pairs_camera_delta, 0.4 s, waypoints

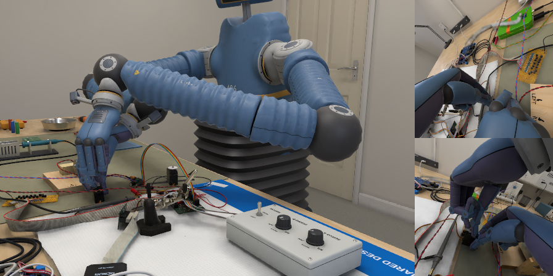R -244 105 833, -8 95 -29, -94 -17 -30, 9, tips 16 22 145, 15 55 143, 7 38 69, -10 35 58. L -234 89 802, 0 96 27, 15 -27 95, 3, tips 16 -25 144, 15 -50 142, 6 -36 75, -9 -33 64. Camera 292, 1 -98 -19

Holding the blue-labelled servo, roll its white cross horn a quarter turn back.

R: position x=+0 y=+0 z=+0 rotation rx=+0.0 ry=+0.1 rz=+0.0 grip=-9 thumb thumb_x=+1 thumb_y=+15 thumb_z=+0 index index_x=+3 index_y=-19 index_z=-8 middle middle_x=+1 middle_y=-1 middle_z=-2 ring ring_x=+0 ring_y=+0 ring_z=+0 | L: position x=+0 y=+2 z=+1 rotation rx=+0.2 ry=-26.7 rz=-5.4 grip=-3 thumb thumb_x=+0 thumb_y=-6 thumb_z=+0 index index_x=+1 index_y=+5 index_z=-2 middle middle_x=+0 middle_y=+0 middle_z=-4 ring ring_x=+0 ring_y=-1 ring_z=-3
